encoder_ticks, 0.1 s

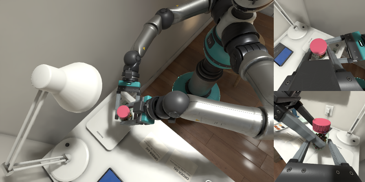R joints 86 -13 -83 50 -62 29 -38, 486 349 120, 17 93 -34, 98 -18 0, 60. L joints -9 113 13 106 104 -43 14, 486 349 147, 69 -13 -71, -18 -98 1, 50. Torso joints 56. Camera 407 518 691, 5 -44 -90, -100 4 -8
3031,1900,1105,2613,1337,2380,1620,60,1944,3335,2200,3252,3226,1557,2206,50,56

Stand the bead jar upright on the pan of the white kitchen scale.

3031,1897,1105,2610,1337,2379,1620,47,1944,3335,2200,3252,3226,1557,2206,45,56
